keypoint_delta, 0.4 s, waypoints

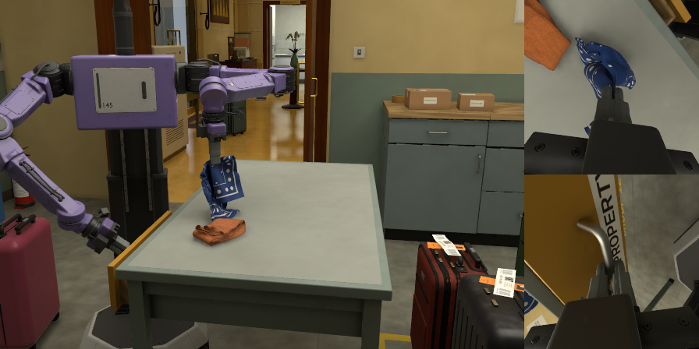R -409 633 1443, 76 63 12, -64 76 10, 10. L -147 355 1515, -1 99 11, -36 -11 93, 2. Base. Camera 682, 0 26 97, 100 0 0

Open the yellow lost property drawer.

R375504524491511504503496502 L398515500511496518498498525
